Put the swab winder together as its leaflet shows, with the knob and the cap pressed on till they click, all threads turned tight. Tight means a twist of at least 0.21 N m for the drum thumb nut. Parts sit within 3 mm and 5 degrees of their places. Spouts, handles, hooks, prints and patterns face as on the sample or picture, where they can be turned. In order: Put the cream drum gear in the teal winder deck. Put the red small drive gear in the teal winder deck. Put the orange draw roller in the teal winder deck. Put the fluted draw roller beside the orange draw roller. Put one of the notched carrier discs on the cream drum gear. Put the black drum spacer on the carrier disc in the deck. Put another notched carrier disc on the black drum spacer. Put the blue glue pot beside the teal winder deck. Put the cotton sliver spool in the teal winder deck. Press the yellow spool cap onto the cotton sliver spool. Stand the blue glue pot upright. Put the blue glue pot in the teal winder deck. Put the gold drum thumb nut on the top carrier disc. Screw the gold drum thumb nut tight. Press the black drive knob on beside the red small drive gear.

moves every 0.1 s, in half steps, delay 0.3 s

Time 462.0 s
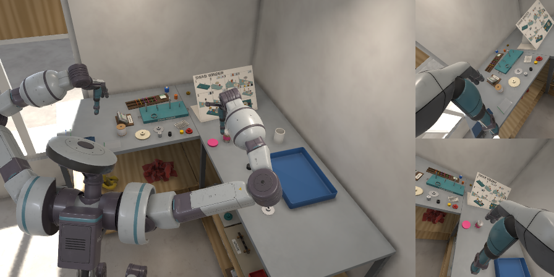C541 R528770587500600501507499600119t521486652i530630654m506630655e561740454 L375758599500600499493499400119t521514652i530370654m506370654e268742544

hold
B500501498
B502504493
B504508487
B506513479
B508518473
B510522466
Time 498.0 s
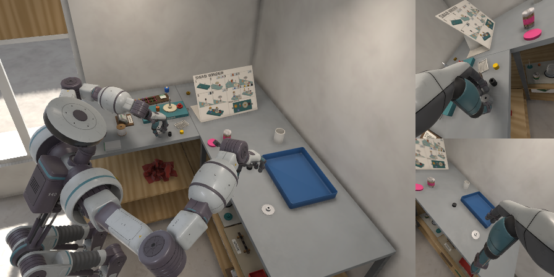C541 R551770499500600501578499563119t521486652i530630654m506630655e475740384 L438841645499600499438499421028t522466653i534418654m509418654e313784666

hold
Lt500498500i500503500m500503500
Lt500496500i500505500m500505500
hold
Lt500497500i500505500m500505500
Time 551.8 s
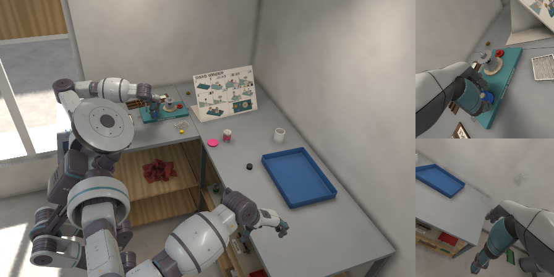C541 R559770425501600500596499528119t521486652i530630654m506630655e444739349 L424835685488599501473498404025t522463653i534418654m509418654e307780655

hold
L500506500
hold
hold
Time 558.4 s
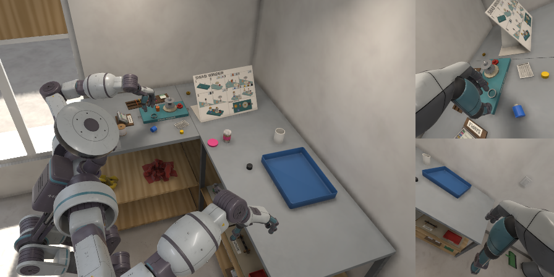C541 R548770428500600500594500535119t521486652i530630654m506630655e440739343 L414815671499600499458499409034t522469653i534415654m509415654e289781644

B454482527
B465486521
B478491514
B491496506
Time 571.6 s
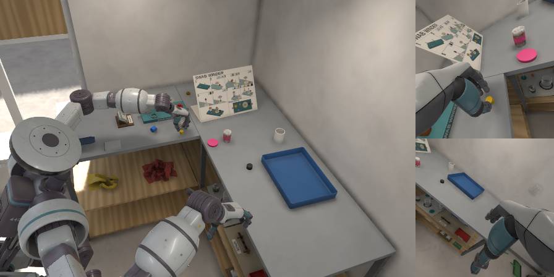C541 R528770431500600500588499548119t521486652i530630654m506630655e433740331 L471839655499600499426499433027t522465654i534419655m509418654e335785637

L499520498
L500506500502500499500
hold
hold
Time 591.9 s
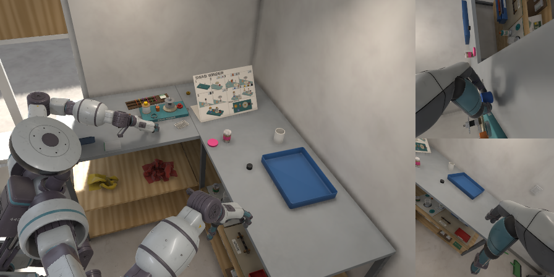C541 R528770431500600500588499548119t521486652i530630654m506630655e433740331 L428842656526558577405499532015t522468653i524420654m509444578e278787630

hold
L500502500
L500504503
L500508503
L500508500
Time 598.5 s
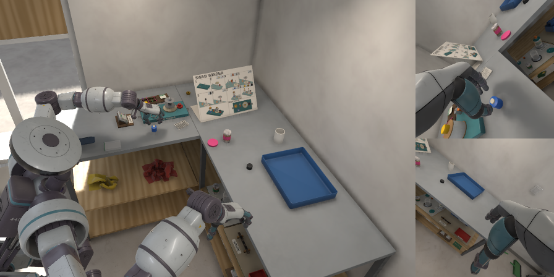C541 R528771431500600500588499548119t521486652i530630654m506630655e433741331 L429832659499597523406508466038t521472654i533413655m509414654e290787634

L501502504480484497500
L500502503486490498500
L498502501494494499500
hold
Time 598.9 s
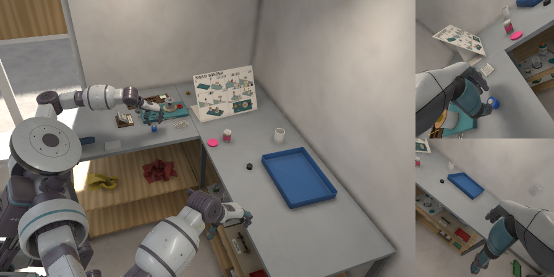C541 R528770431500600500588499548119t521486652i530630654m506630655e433741331 L429833659499600505413502451038t522471654i533413655m509413654e291788635

hold
L497512500
L496524498501502502500
L496532498
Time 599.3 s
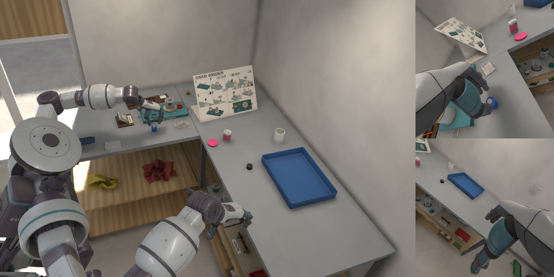C541 R528771431500600500588499548119t521486652i530630654m506630655e433741331 L429833659500600499416500446038t522471654i533413655m509413654e292788635

L500532500
L500532500
L500528500
L500516500
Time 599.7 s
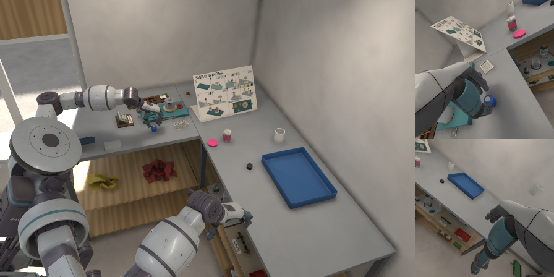C541 R528771431500600500588499548119t521486652i530630654m506630655e433741331 L428837659499600500415499447038t522471654i533413655m509413654e291789634

hold
hold
hold
Lt500496500i500504500m500503500
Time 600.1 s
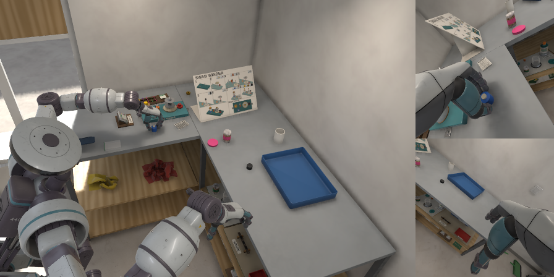C541 R528771431500600500588499548119t521486652i530630654m506630655e433741331 L428843659499600500415499447038t522471654i533413655m509413654e291790634

Lt500494500i500506500m500505500
Lt500494500i500506500
Lt500495500i500506500m500505500
Lt500500499i500501500m500505500
Lm500505500
Lt500496499i500504499m500500499
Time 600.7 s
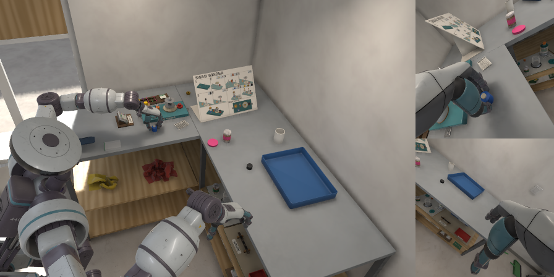C541 R528771431500600500588499548119t521486652i530630654m506630655e433741331 L428843659499600500415499447029t522467654i533418655m509417654e291790634

Lt501490499i500506499m500501499
Lt501488498i500506499m500502499
Lm500503499
L500492500i499506498
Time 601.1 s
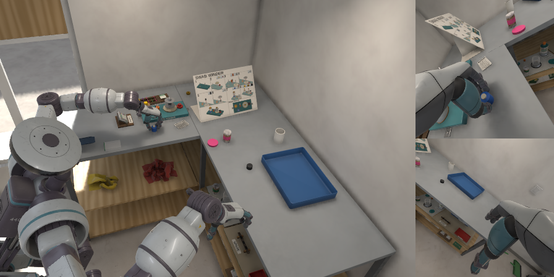C541 R528771431500600500588499548119t521486652i530630654m506630655e433741331 L428843659499600500415499447027t521468653i534419655m509421655e291790634

L500478500
L500462513500496500500i498507498m500504499
L496454534500492500500t501490498
L493454556500490500500
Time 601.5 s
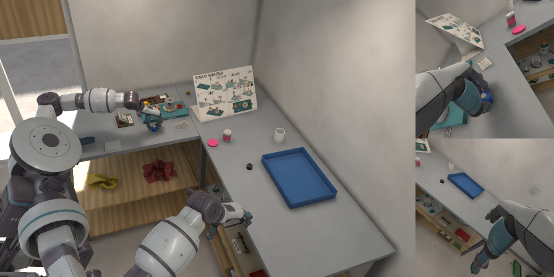C541 R528771431500600500588499548119t521486652i530630654m506630655e433741331 L428842659499600500415499447025t521465653i534420655m509420654e291790634

L490460576500490500500
L488472587500488500500
L488484587502488499500e506494501
L490498573502490499500t502488497i499508498m500504498
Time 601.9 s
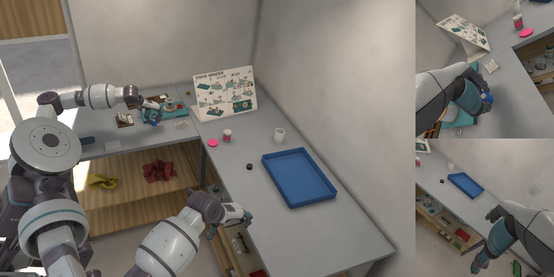C541 R528771430500600500588499548119t521486652i530630654m506630655e433741331 L427834665500600500418499443025t521465653i534420655m509420654e292788635

L493512553502492499500t502487497m500505498
L496518531502494499500
L500510513
hold
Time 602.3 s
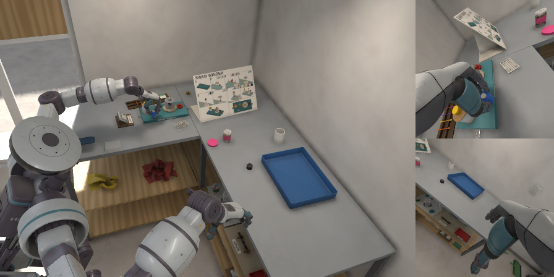C541 R528770431501600500588499548119t521486652i530630654m506630655e433740331 L425830682500600499423500437025t521465653i534420655m509420654e294788635

hold
hold
L500502500
L498506501
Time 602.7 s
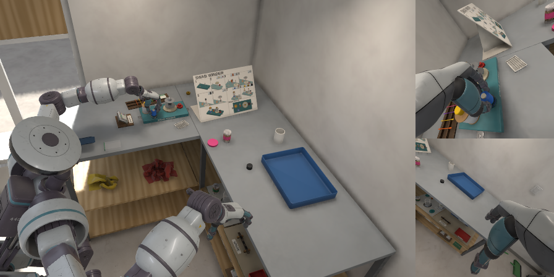C541 R528771431500600500588499548119t521486652i530630654m506630655e433740331 L424832686500600500424500435025t521465653i534420655m509420654e294788635

L498510501
L500512500
L500512500
L500512500
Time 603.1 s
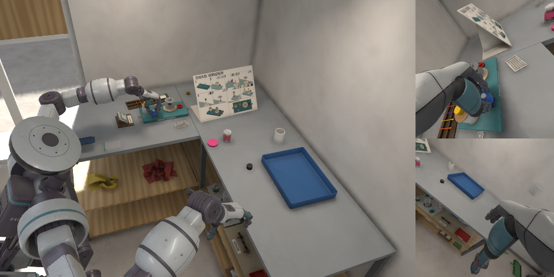C541 R528771431500600500588499548119t521486652i530630654m506630655e433740331 L424833686500600500424500435025t521465653i534420655m509420654e294788635

L500512500
L500512500
L500508500
L500504500
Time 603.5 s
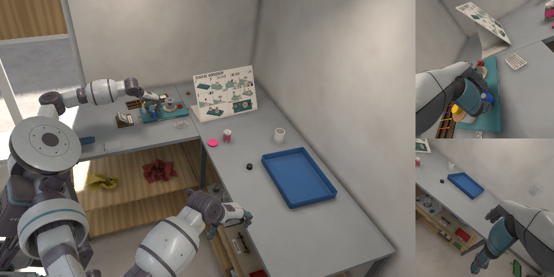C541 R528771431500600500588499548119t521486652i530630654m506630655e433740331 L424835686501600500424500435025t521465653i534420655m509420654e294789635

hold
hold
L500502500
L502504499t502490498i499506499m500503499
Lt501497500i500502500m500501500
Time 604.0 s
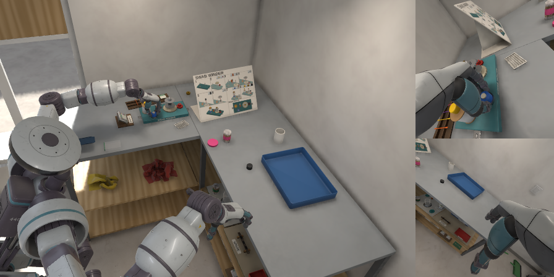C541 R528770431500600500588499548119t521486652i530630654m506630655e433740331 L424837686501600500424501435025t521465653i534420655m509420654e294789635

Lt500501500i500499500m500499500
L500504500
Lt500501500i500499500m500499500
Lt500501500i500499500m500499500
Lt500503500i500497500m500497500
Lt500506500i500493500m500494500
Lt500504500i499495500
Li499498499m500497500
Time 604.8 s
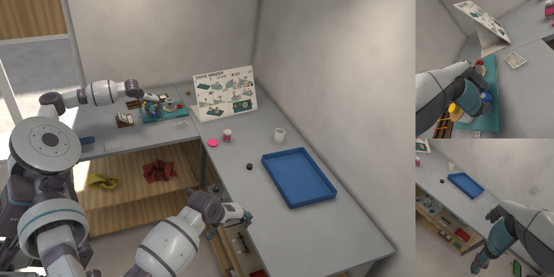C541 R528771431500600500588499548119t521486652i530630654m506630655e433740331 L424837686501600500424500435029t521467654i534418655m509419654e294789635

Lt501499499
Lt501499500
L500496500
L500478500
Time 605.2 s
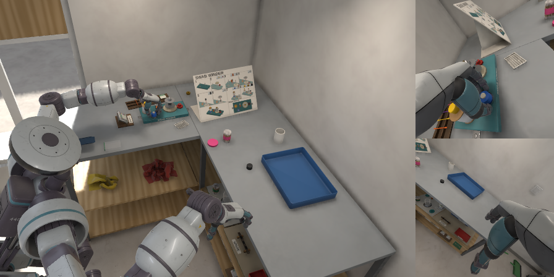C541 R528771431500600500588499548119t521486652i530630654m506630655e433740331 L424837686501600500424500435038t521471653i533413654m509413654e294789635

L501452502
L504424505
L506406511498498501500
L509400518e533480507
L511404524500496503500e542476508
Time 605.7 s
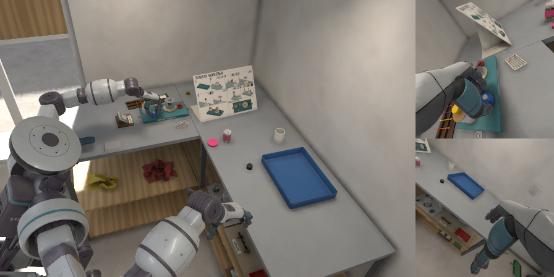C541 R528771431500600500588499548119t521486652i530630654m506630655e433740331 L424833686501600500424500435037t522471654i533413654m509413654e294789635

L511420521
L509440518
L506468511
L501488504
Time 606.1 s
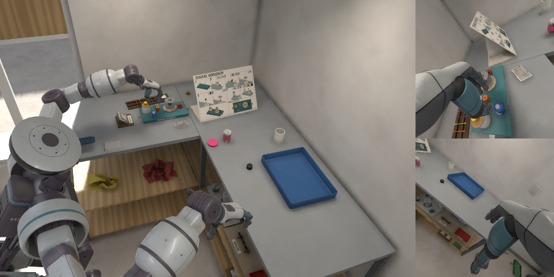C541 R528771431500600500588499548119t521486652i530630654m506630655e433740331 L426813690500600499425499434037t522471654i533413654m509413654e300785636

L500500500500500500500
hold
hold
B506500501
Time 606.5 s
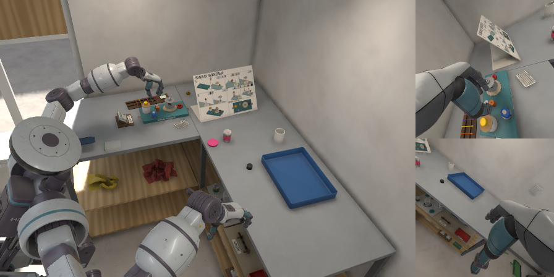C541 R528771431500600500588499548119t521486652i530630654m506630655e433740331 L427805692499600499426499433037t522471654i533413654m509413654e305784637

L500500500 B517501503
B529501505
B541502508
B551502509
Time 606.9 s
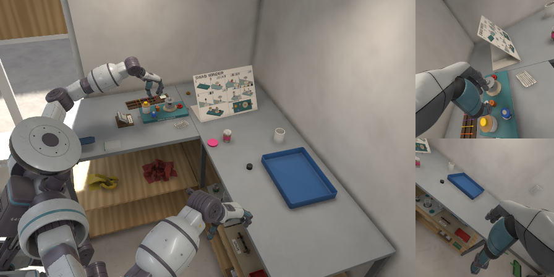C541 R529770431501600501588499548119t521486652i530630654m506630655e434740332 L427804692500600500426499433037t522471654i533413654m509413654e305784637

B559502511
B564502512
B567503513
B569503512
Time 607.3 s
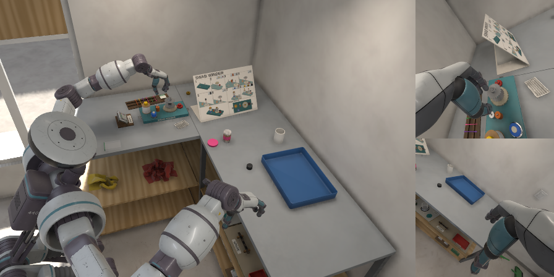C541 R545770445501600501587499550119t521486652i530630654m506630655e449741342 L438805704500600499427499431037t522471654i533413654m509413654e315784645

B568503512
B564503512
B558503511
B551502509
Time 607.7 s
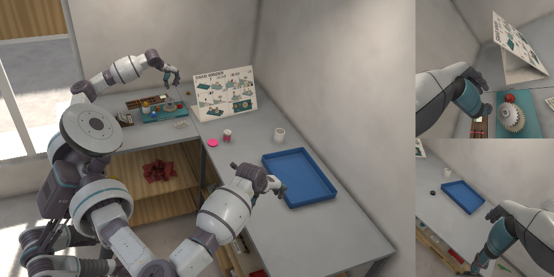C541 R569771468500600500585499553119t521486652i530630654m506630655e477740361 L453805723500600499430499429037t522471654i533413654m509413654e332784659

B542501508
B530501506
B518501504
hold
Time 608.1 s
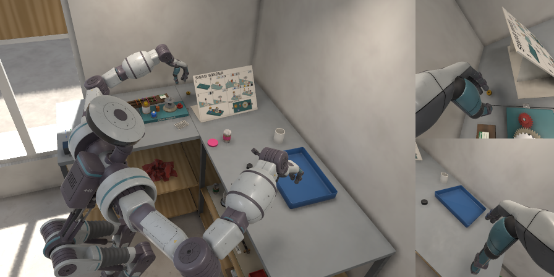C541 R589771488500600500583500556119t521486652i530630654m506630655e501740379 L465805739499600499432499427037t522471654i533413654m509413654e347784672

hold
hold
hold
hold
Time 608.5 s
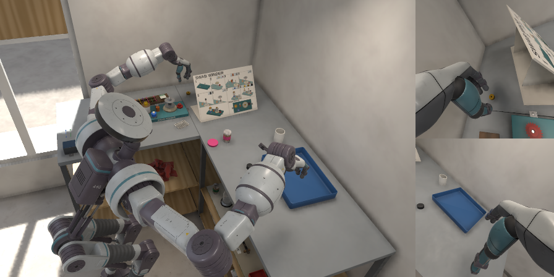C541 R595771494500600500582500557119t521486652i530630654m506630655e510740386 L468805744499600499433499426037t522471654i533413654m509413654e352784677

hold
hold
hold
hold
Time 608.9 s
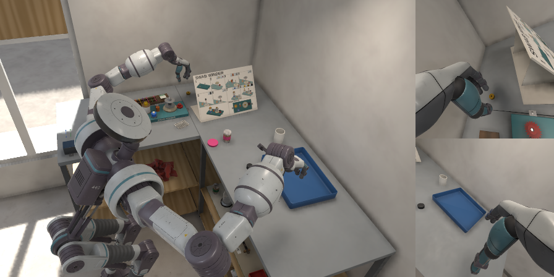C541 R594771493500600501583499556119t521486652i530630654m506630655e509740385 L468805743499600499433499426037t522471654i533413654m509413654e351784677

hold
L507516515t500499500
L513530530500498500500i500499500
L520550545500496500500t500495499i500501500m500502500
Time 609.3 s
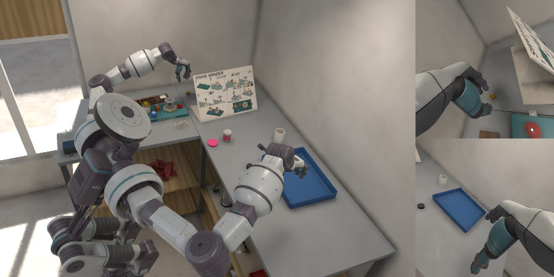C541 R594770493500600501583499556119t521486652i530630654m506630655e509740385 L468805743500600499433499426037t522471654i533413654m509413654e351784677

L524564552500494500500t500499500i501500500m500501500
L525578556500494500500t500498500
L525582556t500501500i500502500m500501500
L521586547502496499500e534520504
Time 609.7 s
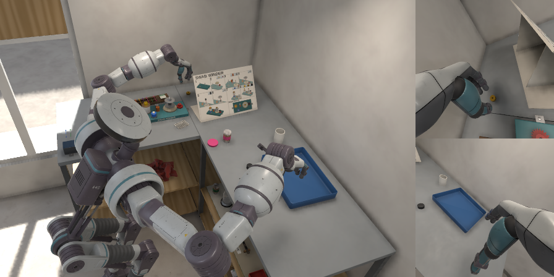C541 R594770493500600501583499556119t521486652i530630654m506630655e509740385 L470812750499600499434499425034t522468653i533413654m509414654e355785678

L515584536502494499500
L510572523
L504558512503496500500
L502530506
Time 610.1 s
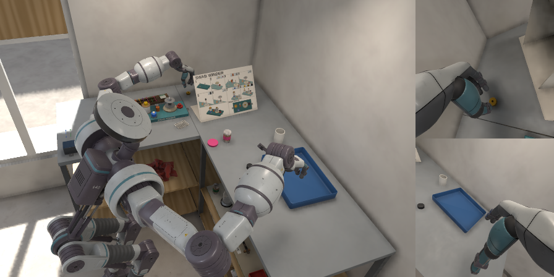C541 R594771493500600500583499556119t521486652i530630654m506630655e509740385 L475829761499600498436498423033t522468653i534415654m509415654e363790679

L501510502
L500498500
hold
L500502500
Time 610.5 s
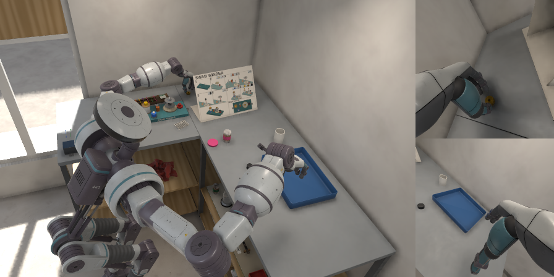C541 R594771493500600500583499557119t521486652i530630654m506630655e509740385 L476839763499600499438499421033t522469653i533415654m509415654e366794679

L499514498
L500528497
L500534497
L500530500
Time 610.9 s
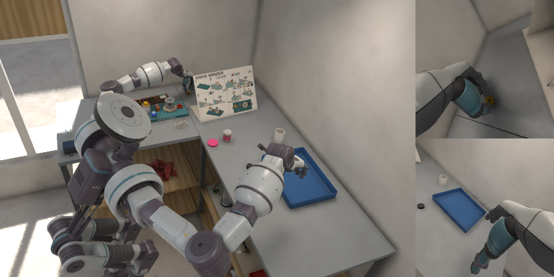C541 R594771493500600501583499556119t521486652i530630654m506630655e509740385 L476839763499600500438499421033t522469653i533415654m509415654e365794679

L500518500
hold
hold
hold
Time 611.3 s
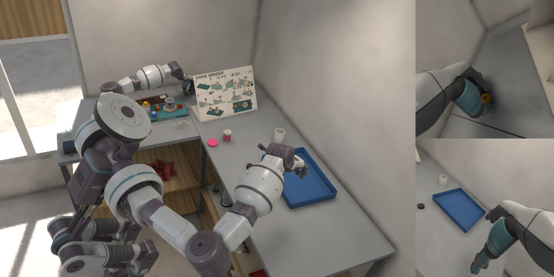C541 R594771493500600500583499557119t521486652i530630654m506630655e509740385 L476845763499600500438499421033t522469653i533415654m509415654e365796678

Lt500499500m500501500
Lt500496500i500504500m500505500
hold
Lt500496500i500504500m500505500
Lt500496500i500504500m500505500
Lt500496500i500504500m500505500
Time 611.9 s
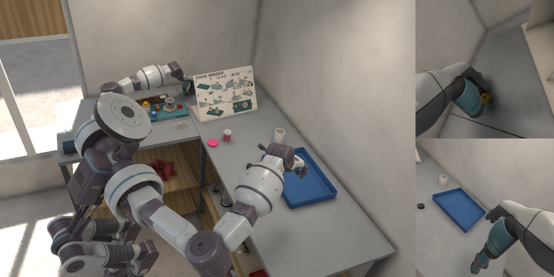C541 R594771493500600501583499557119t521486652i530630654m506630655e509740385 L476846763499600500438499421031t522468653i533416654m509417654e365796678

Lt500501500i500504500m500499500
Lt500497499i500500499m500501499
Lt500492498i500501499m500503498
Lt501488497i499503499m500506498
